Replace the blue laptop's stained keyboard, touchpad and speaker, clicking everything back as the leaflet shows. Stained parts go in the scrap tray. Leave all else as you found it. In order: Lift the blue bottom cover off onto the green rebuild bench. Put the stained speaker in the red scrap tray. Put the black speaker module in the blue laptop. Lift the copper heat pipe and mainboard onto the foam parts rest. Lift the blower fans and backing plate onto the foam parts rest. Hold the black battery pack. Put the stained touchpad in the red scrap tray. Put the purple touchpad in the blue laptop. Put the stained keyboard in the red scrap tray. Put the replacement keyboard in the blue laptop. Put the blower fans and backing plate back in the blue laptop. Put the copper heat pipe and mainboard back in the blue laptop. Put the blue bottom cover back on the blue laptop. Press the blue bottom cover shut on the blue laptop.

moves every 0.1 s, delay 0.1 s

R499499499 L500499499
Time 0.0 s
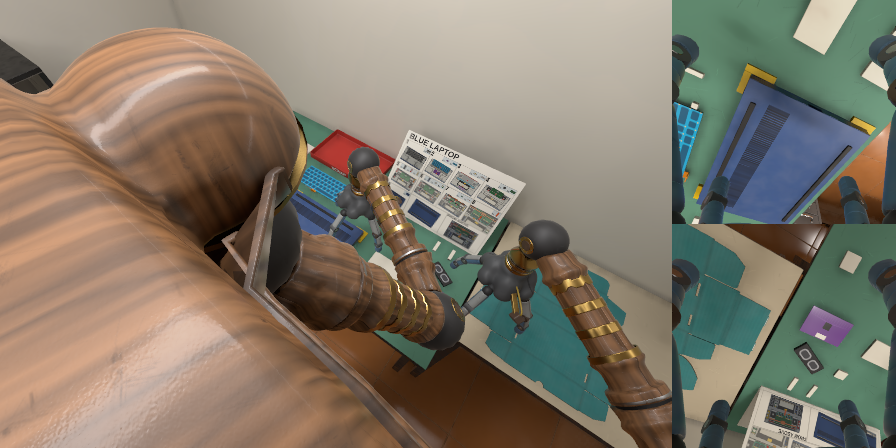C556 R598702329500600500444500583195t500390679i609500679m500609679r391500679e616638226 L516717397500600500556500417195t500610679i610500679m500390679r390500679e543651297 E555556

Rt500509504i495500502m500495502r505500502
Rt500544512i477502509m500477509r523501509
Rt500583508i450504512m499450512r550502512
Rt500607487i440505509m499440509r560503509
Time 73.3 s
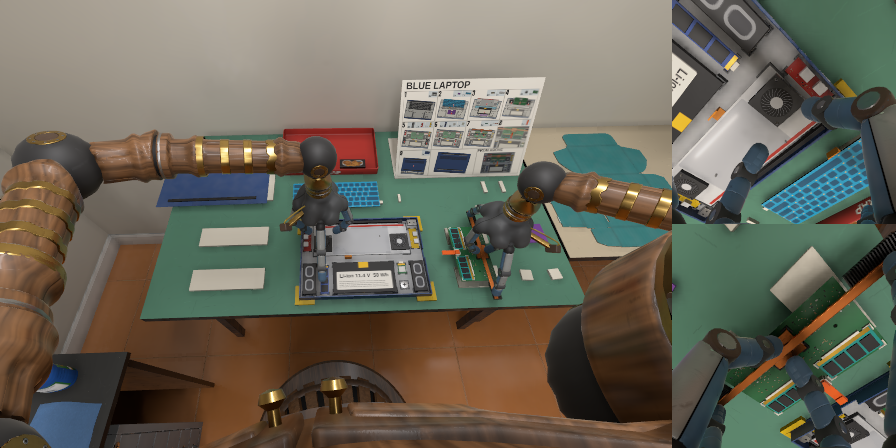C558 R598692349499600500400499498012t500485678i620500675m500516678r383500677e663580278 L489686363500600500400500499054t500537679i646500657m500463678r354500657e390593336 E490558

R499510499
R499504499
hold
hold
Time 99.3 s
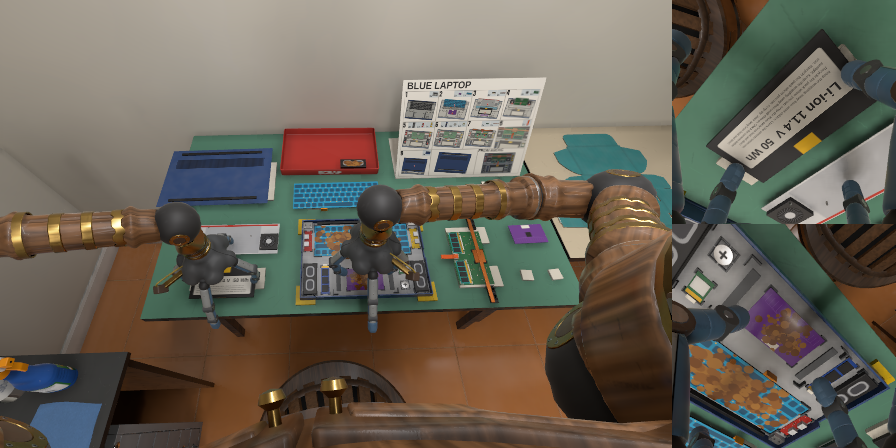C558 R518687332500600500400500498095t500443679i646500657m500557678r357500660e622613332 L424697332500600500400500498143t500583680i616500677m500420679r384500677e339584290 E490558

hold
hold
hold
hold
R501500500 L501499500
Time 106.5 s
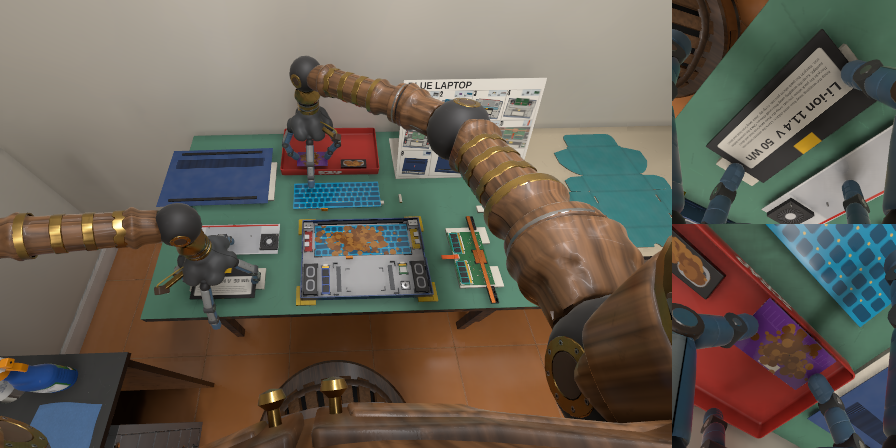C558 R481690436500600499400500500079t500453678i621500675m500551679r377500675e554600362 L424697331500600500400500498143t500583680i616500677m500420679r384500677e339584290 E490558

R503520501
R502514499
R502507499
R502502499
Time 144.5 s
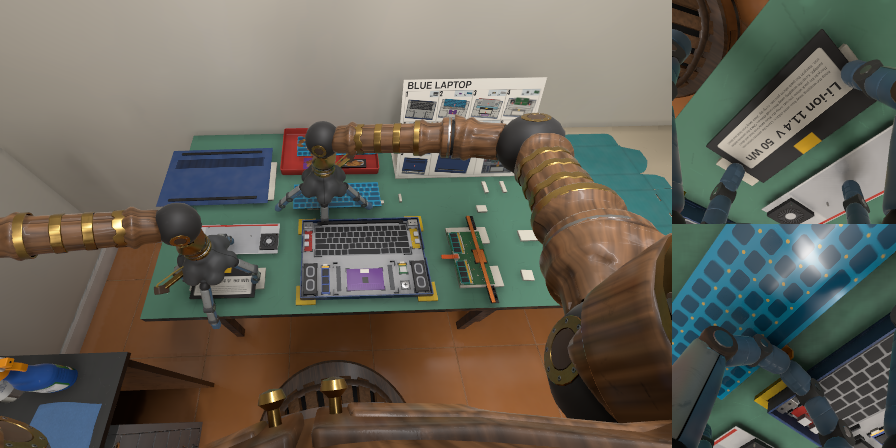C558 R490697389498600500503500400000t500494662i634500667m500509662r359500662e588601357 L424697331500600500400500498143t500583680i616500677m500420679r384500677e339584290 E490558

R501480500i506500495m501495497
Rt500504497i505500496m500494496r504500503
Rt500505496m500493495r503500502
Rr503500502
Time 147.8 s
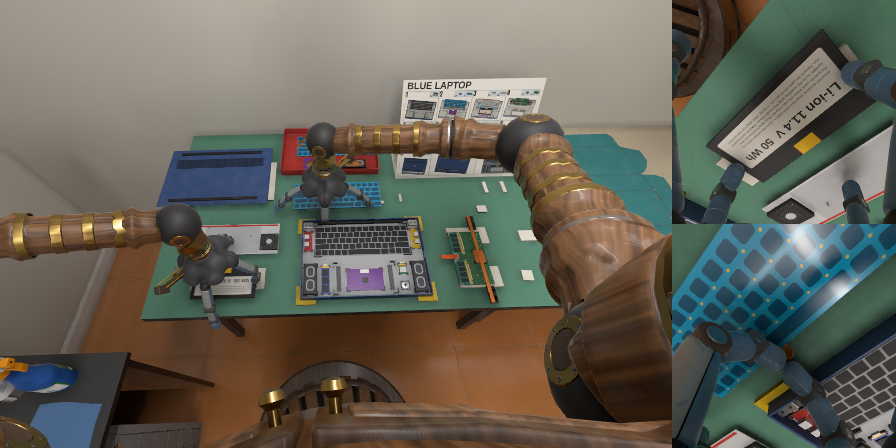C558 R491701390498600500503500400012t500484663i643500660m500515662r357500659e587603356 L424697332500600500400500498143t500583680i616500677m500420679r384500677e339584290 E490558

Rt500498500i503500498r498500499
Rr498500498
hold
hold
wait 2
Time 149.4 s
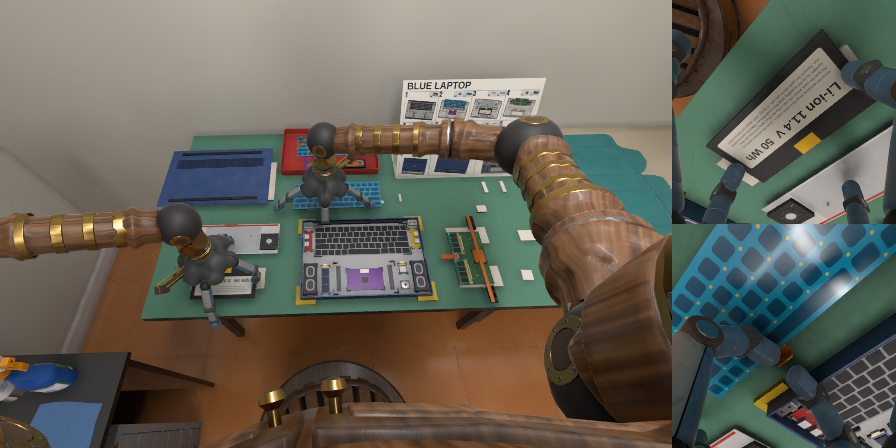C558 R491701390498600498503498400016t500482663i646500657m500517661r355500658e587604356 L424697332500600500400500498143t500583680i616500677m500420679r384500677e339584290 E490558

R502505501495500500500m500504504
R502505502490500499500m500504504
R501504501493500499500
R501502500498500500500m501502502
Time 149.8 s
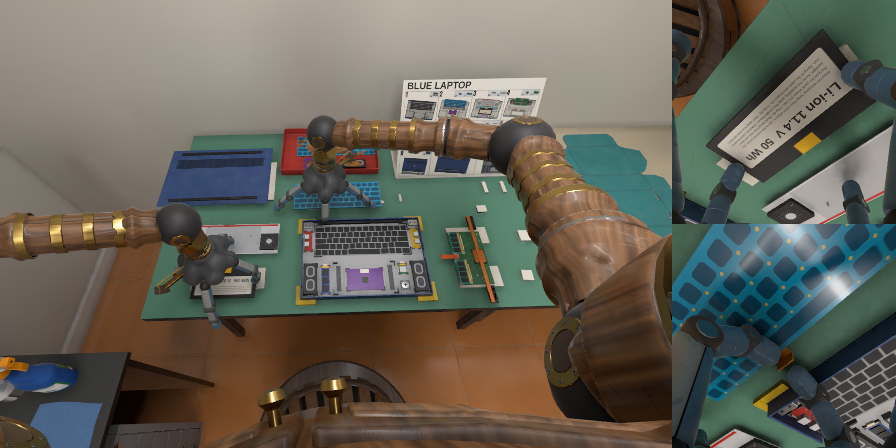C558 R491702390498599488503488401018t500482662i646500657m499520664r355500658e585605357 L424697332500600500400500498143t500583680i616500677m500420679r384500677e339584290 E490558

Rt500499501e498499501
hold
R501502498t500498502m501500500
Rt500501501m501495499
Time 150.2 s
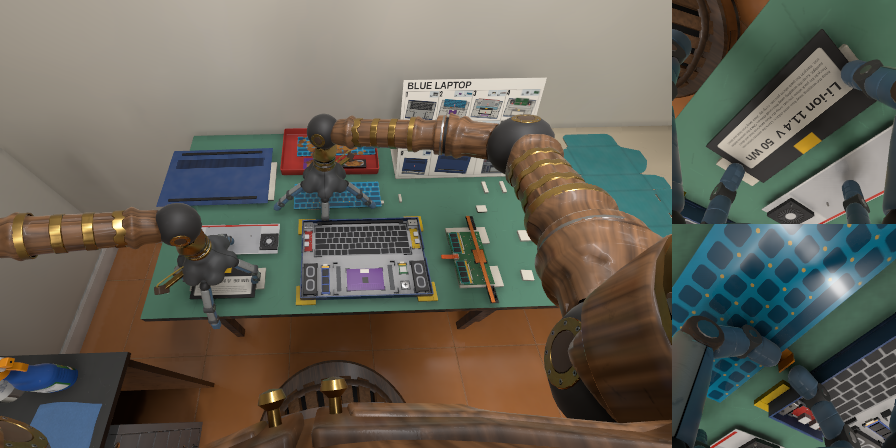C558 R491702390498599487503487401018t500482662i646500657m500520665r355500658e584604357 L424697332500600500400500498143t500583680i616500677m500420679r384500677e339584290 E490558

Rt500504501m501493498
Rm500493499
Rt500504501m500493499
Rt500504501m500497500
Rt500504501m500500499
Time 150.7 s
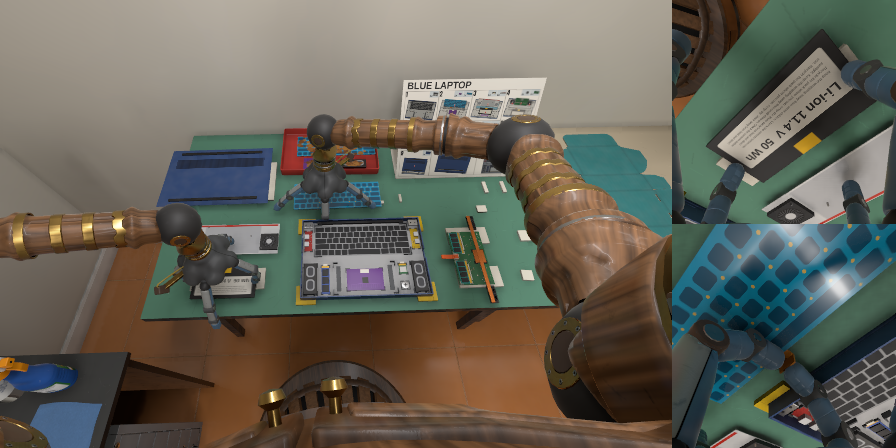C558 R491702390498599487503487401005t500488662i646500657m500513664r355500658e584604357 L424697332500600500400500498143t500583680i616500677m500420679r384500677e339584290 E490558

Rt500504501
Rt500499500m500498499
Rt500504496i497500503m500488492r503500503
Rt500510490i493500506m500479483r505500505
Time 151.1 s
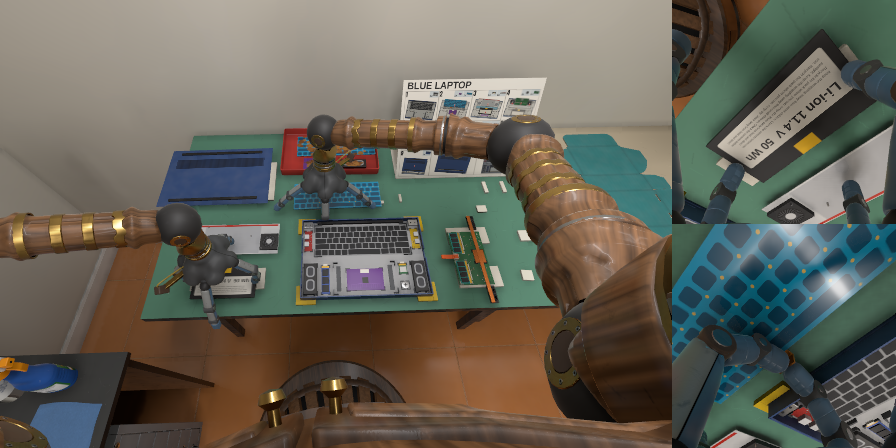C558 R491702390498599487503487401001t500492662i646500657m500512663r355500658e584604357 L424697332500600500400500498143t500583680i616500677m500420679r384500677e339584290 E490558

Rt500515486i493500506m500475477r508500506
R501499499t500514487i492500506m500477479r508500506
Rt500515487i492500506m500478480r508500506
R501499499i492500506r508500505
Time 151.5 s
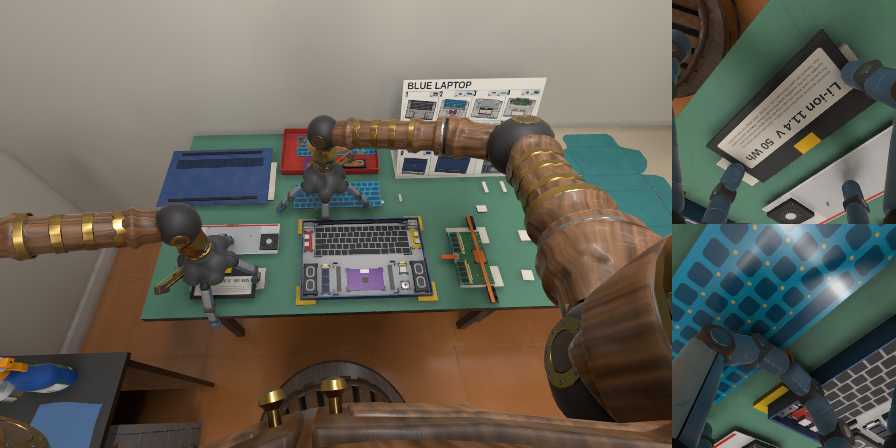C558 R491702390498599488503488401000t500493661i637500665m500508660r363500665e584604357 L424697332500600500400500498143t500583680i616500677m500420679r384500677e339584290 E490558

R501498499i492500505r508500505
Ri492500505r508500505
Ri492500505r508500505
R501498499i492500505r508500505
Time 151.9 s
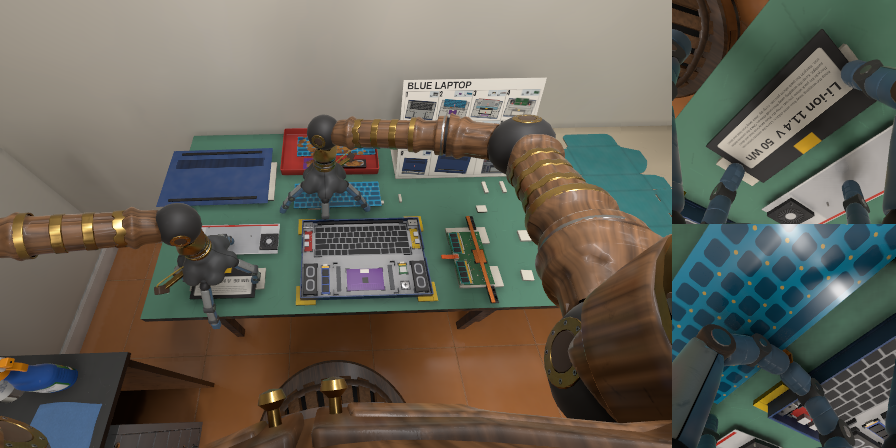C558 R491702390498599488503488401000t500493661i627500671m500509661r373500671e584604357 L424697332500600500400500498143t500583680i616500677m500420679r384500677e339584290 E490558

R501497499r509500504
R501494499
R501490499i499500500m500478481r505500502
R501481499
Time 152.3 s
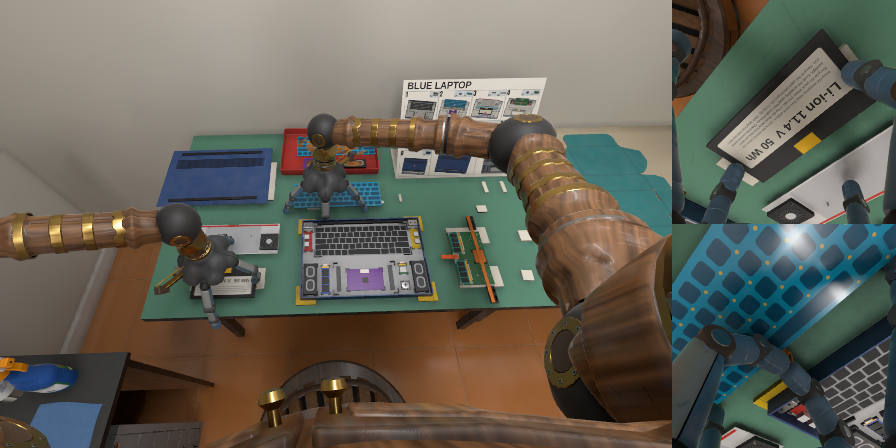C558 R491701390498599488503488401000t500493661i621500675m500508661r382500676e585604357 L424697331500600500400500498143t500583680i616500677m500420679r384500677e339584290 E490558

R501474499i499500500
R501481500t500515486i497500501m500478480
R501493500
Ri496500501
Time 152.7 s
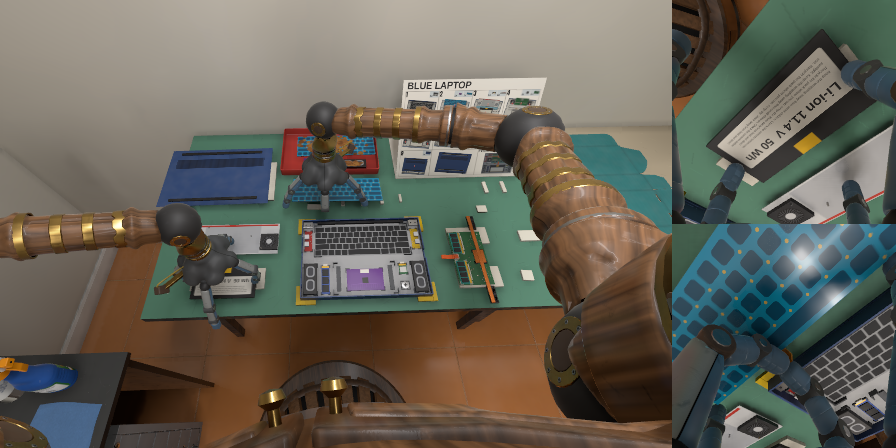C558 R491693390498599488503488401000t500493661i619500676m500508661r384500677e586600358 L424697332500600500400500498143t500583680i616500677m500420679r384500677e339584290 E490558

hold
R501499499i508500495r491500494
Ri511500493r490500494
Ri512500493r488500493
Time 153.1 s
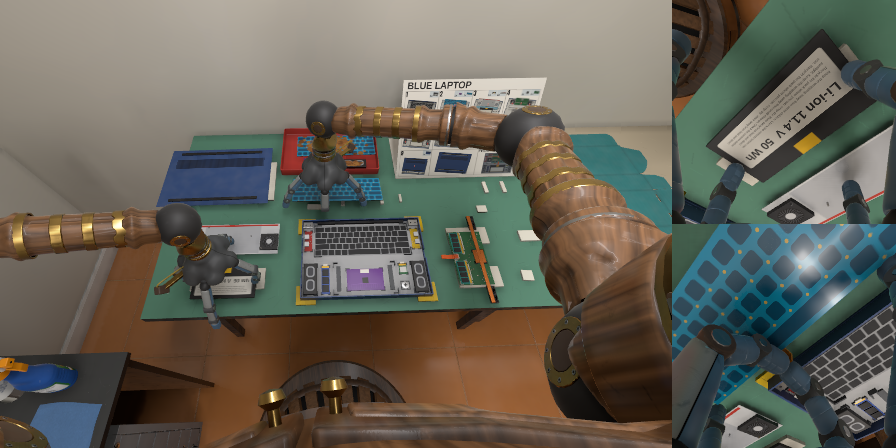C558 R491693390498599487503487401000t500493661i620500674m500508661r380500674e586600358 L424697331500600500400500498143t500583680i616500677m500420679r384500677e339584290 E490558

Ri512500492r487500492
Ri512500492r488500492
Ri511500492r489500492
Rr493500494
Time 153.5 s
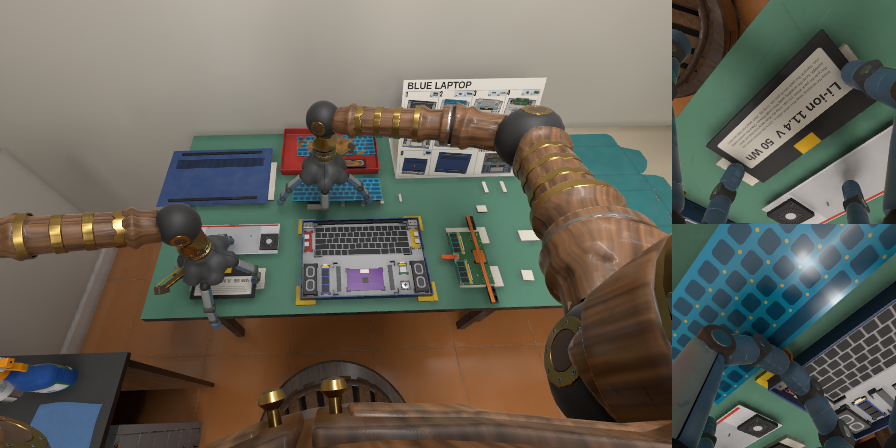C558 R491693390498599487503487401000t500493661i635500665m500508661r365500665e586600358 L424697331500600500400500498143t500583680i616500677m500420679r384500677e339584290 E490558

hold
hold
hold
R501499488502500500500e503497500
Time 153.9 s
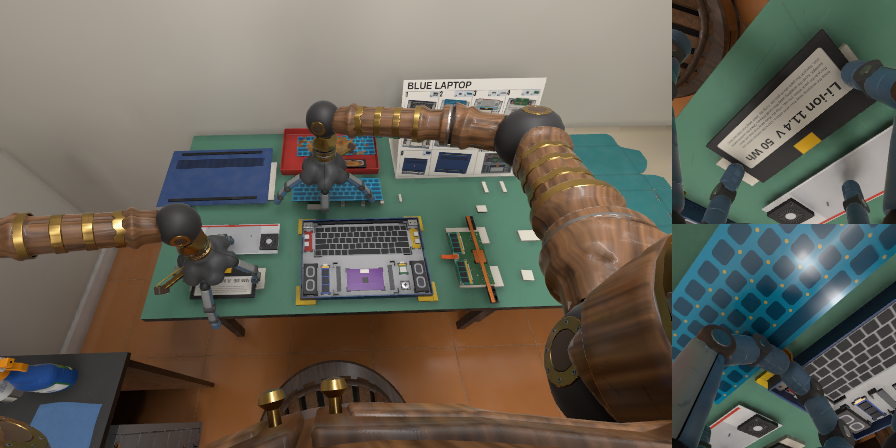C558 R491693390498599487503487401000t500493661i639500661m500508661r361500661e586600358 L424697331500600500400500498143t500583680i616500677m500420679r384500677e339584290 E490558

R501498476504500500500
R502497464507500499500
R504497455508500499500
R508498452507500499500
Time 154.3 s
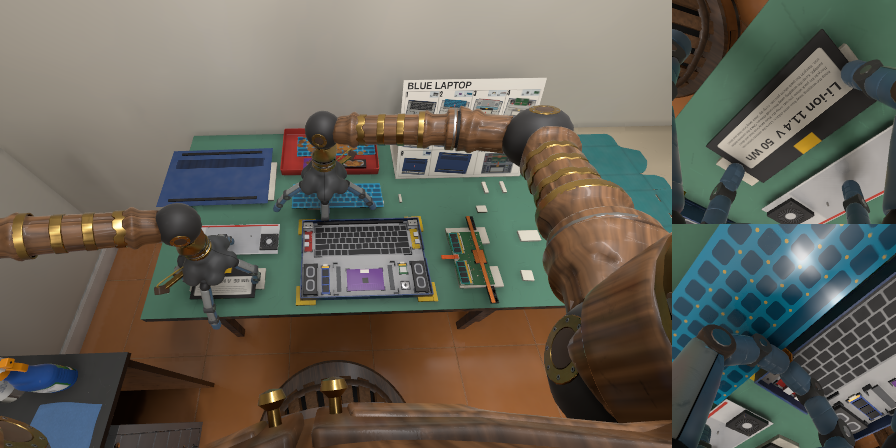C558 R491692378499600495503495400000t500493661i640500661m500508661r361500661e592600356 L424697331500600500400500498143t500583680i616500677m500420679r384500677e339584290 E490558

R513499452506500498500e514500495
R522499456502500498500
R529499461498500498500
R532500466496500499500
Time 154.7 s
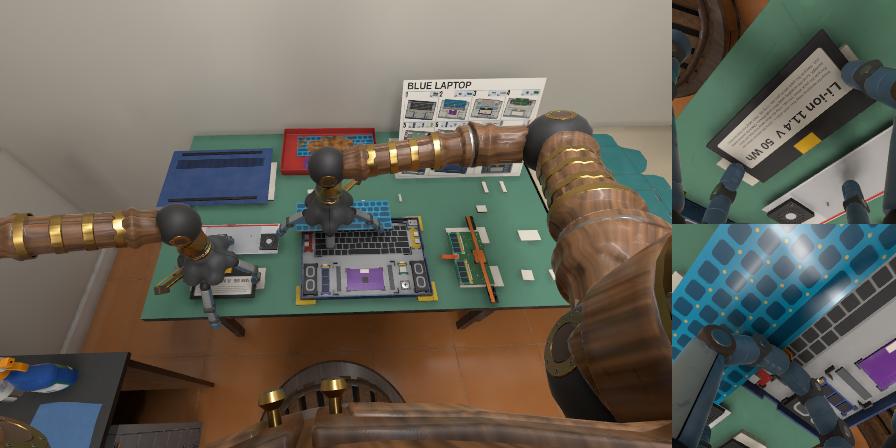C558 R498692359501600502502502400000t500493661i640500661m500508661r361500661e601600352 L424697332500600500400500498143t500583680i616500677m500420679r384500677e339584290 E490558

R531502472496500499500
R521508481
R510512491
R504509496
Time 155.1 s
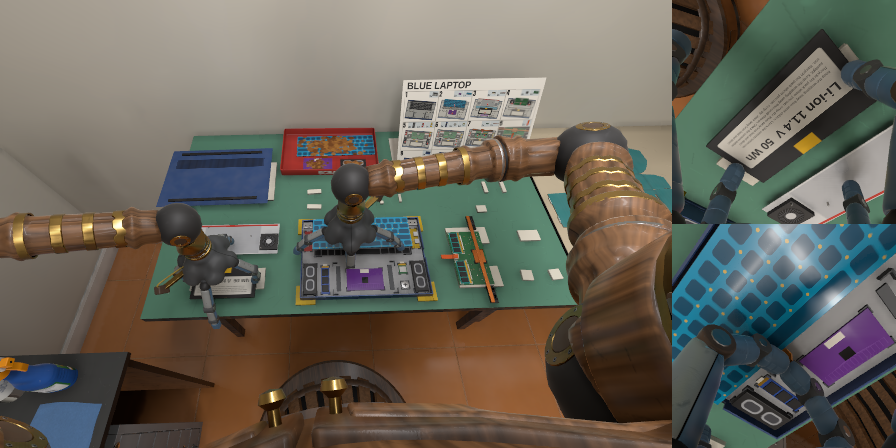C558 R508693349501600498502498400000t500493661i640500661m500508661r361500661e608601348 L424697332500600500400500498143t500583680i616500677m500420679r384500677e338584290 E490558

R501503499499500499500
hold
hold
R501503499501500499500
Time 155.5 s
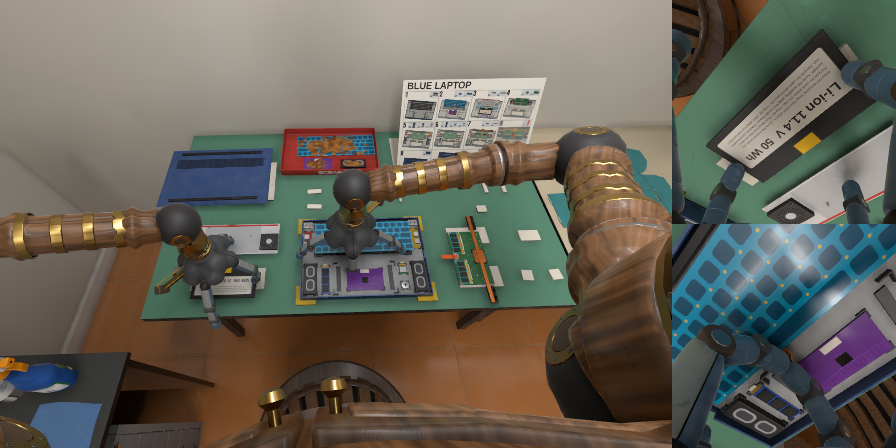C558 R509696348502600497502497400000t500493661i640500661m500508661r361500661e609602347 L424697332500600500400500498143t500583680i616500677m500420679r384500677e339584290 E490558

R500507499
R500507499501501499500
R501504499
R501502499
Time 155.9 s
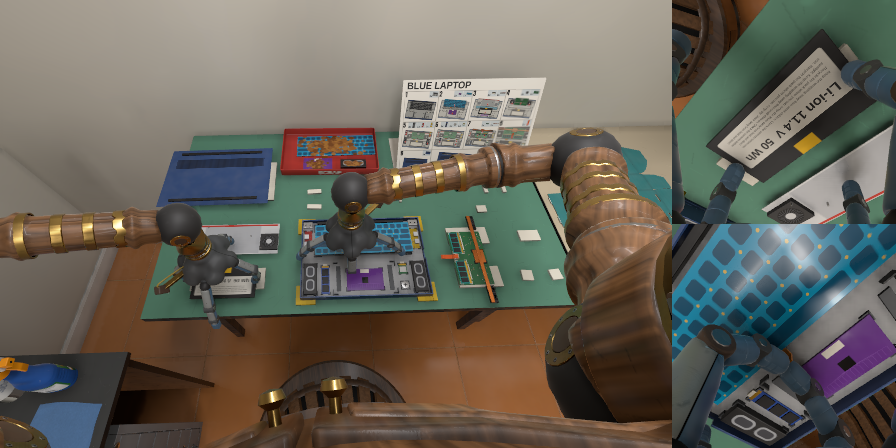C558 R509699348504600498501498400000t500493661i640500661m500508661r361500661e607604347 L424697332500600500400500498143t500583680i616500677m500420679r384500677e339584290 E490558

R500501499
R499500499
R498500499
R498499500
